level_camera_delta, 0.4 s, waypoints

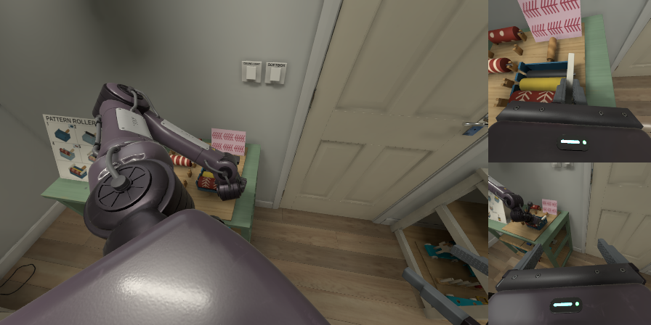R 334 344 68, -29 42 86, 95 2 31, 110. L -55 598 451, -4 67 74, 95 26 -18, 13. Base. Camera 687, 0 75 66, 100 0 0

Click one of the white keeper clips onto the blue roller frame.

R498499499500500500500 L497502500497500486494 B500500500
